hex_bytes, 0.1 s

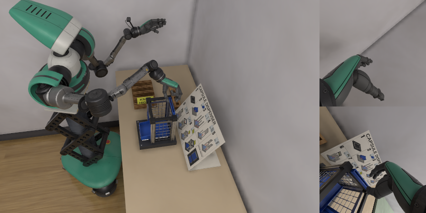R 92 908 851, 10 87 -48, 97 1 22, 30, tips 15 24 124, 23 69 126, 7 69 126, -10 40 66, -22 40 59. L 26 769 1365, 91 -10 -39, -37 17 -91, 96, tips 15 12 123, 21 -106 124, 4 -106 125, -13 -107 122, -28 -104 102. Base. Camera 1209, 2 75 66, 100 -3 0

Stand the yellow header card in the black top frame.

82F7E07D87D78027B6C2F8058468008007B48008007B2800800800800800800800800800800800800800000800800800800800800800800800800800800800800800800800800
